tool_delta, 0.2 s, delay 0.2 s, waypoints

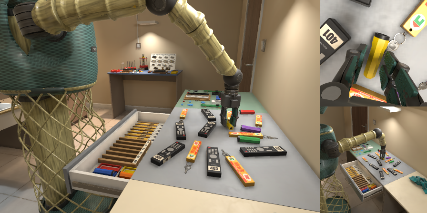R 343 384 903, 1 100 1, 100 -1 7, 37. Base. Camera 1214, 0 31 95, 100 1 0

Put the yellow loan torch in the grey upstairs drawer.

R500500502500500500500 B500500500
